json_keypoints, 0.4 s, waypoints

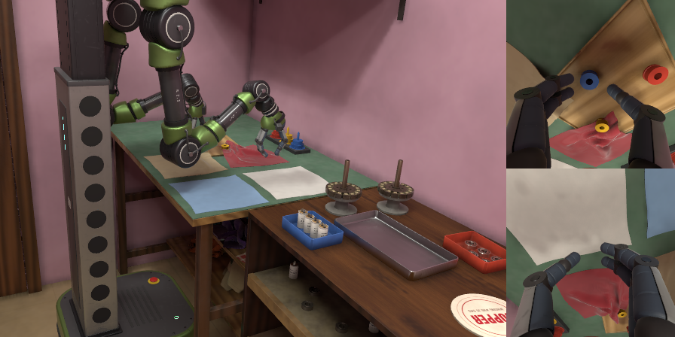R 500 -156 888, 0 0 -100, -98 18 0, 30, tips 0 -24 145, 12 23 146, -12 23 147. L 365 216 848, 0 0 -100, 81 59 0, 48, tips 0 33 145, 12 -32 146, -12 -32 147. Base. Camera -405 -1582 1445, 47 81 -35, 87 -48 6
{"right": {"points": [499.7, -155.5, 1007.9, 524.4, -160.5, 888.0, 475.5, -151.5, 887.8], "thumb": [0.0, -24.0, 145.2], "index": [11.5, 22.6, 146.2], "middle": [-11.5, 23.1, 146.6]}, "left": {"points": [365.1, 215.8, 968.4, 392.8, 236.5, 848.5, 337.7, 196.0, 848.3], "thumb": [0.0, 33.3, 145.1], "index": [11.5, -32.1, 146.5], "middle": [-11.5, -32.2, 146.7]}, "base": [0.0, 0.0, 0.000]}

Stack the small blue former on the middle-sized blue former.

{"right": {"points": [499.6, -155.8, 1007.9, 524.3, -160.6, 888.0, 475.5, -151.7, 887.8], "thumb": [0.0, -24.1, 145.2], "index": [11.5, 22.7, 146.2], "middle": [-11.5, 23.2, 146.5]}, "left": {"points": [364.7, 215.6, 960.3, 386.2, 231.8, 840.4, 343.5, 200.4, 840.2], "thumb": [0.0, 23.2, 144.1], "index": [11.5, -23.4, 145.5], "middle": [-11.5, -23.0, 145.8]}, "base": [0.1, 0.0, 0.000]}
